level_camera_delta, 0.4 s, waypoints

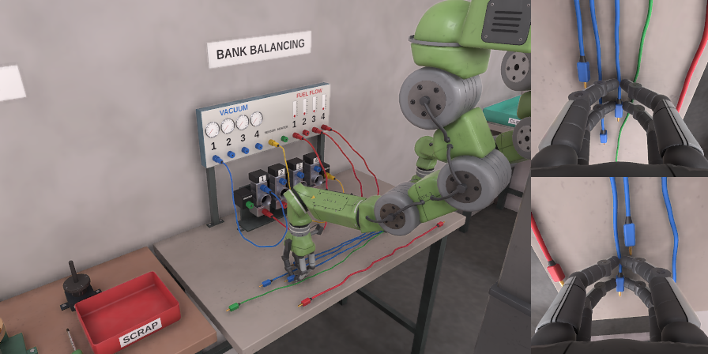R 558 794 1322, 0 100 0, -50 0 87, 0, tips 18 -7 147, 18 8 147, -18 12 146, -18 -11 146. L 80 794 974, 0 100 0, 57 0 -82, 0, tips 18 8 148, 18 -9 148, -18 -12 146, -18 11 146. Base. Camera 1590, -1 43 90, 100 3 0

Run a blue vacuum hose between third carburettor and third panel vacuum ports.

R501489500500500500500t500529482i500459471m500462475r500537476 L500491500500500500499t500469480i500542470m500539475r500462475 B500500500
